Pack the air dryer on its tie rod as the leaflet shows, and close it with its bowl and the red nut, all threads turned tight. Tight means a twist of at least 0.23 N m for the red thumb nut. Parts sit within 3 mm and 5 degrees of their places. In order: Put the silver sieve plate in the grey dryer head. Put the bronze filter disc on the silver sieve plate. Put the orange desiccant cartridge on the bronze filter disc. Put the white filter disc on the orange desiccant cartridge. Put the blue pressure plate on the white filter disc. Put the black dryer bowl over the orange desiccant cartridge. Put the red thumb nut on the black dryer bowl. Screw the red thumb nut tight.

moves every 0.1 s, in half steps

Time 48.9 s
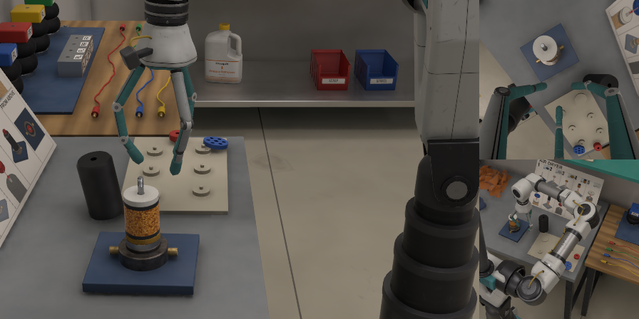C526 R477618491496600495451502587059t500464699i531518699m469518700e492533579

R541534641495542502500e541504649
R541534641495540502500
R540532639494540504500
R540534639495540502500
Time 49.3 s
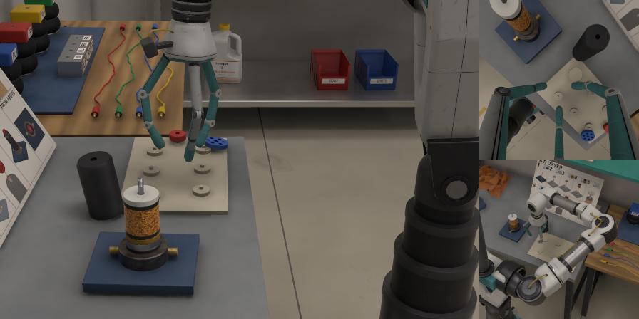C526 R482624513493599493471505596059t500464700i531518699m469518700e499534602

R540534639494540504500
R540534639495540502500e589524639
R540534639495540502500e601524636
R540532639495542502500e614526634
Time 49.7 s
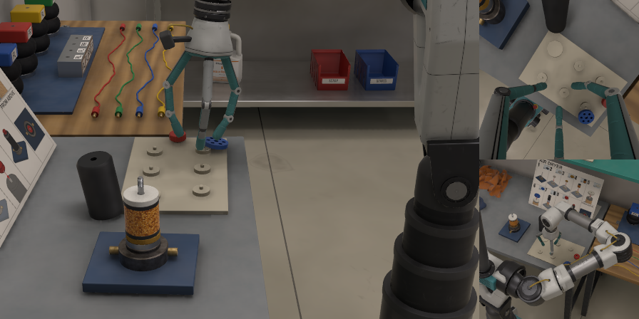C526 R488629535490599491492508599059t500464700i531518699m469518700e512537623

R538532638494540504500e627532629
R540532634494540504500
R536530624495536502500
R530524600496530500500
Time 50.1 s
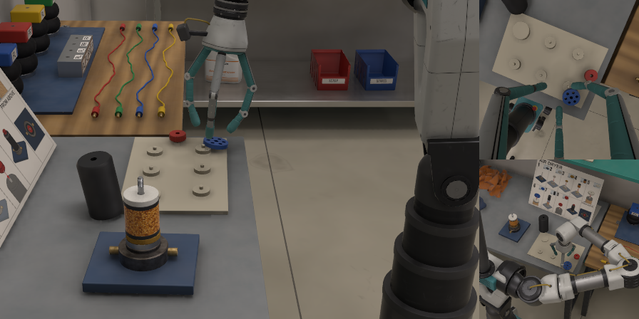C526 R493634555486598489512513598059t500464700i531518699m469518700e531542642

R523518574497522501500
R516510544
hold
R504500506
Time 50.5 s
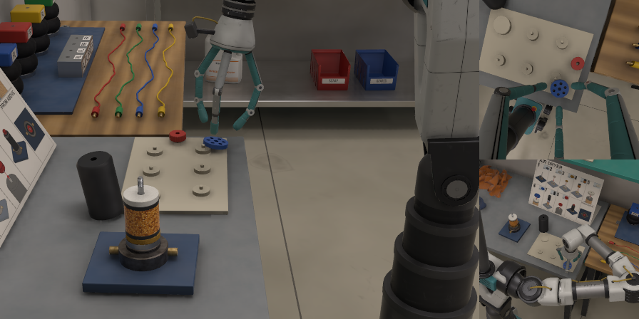C526 R495636563485598489519514597059t500464700i531518699m469518700e542546649

hold
hold
R500518496
R498536495503496499500
R496548491
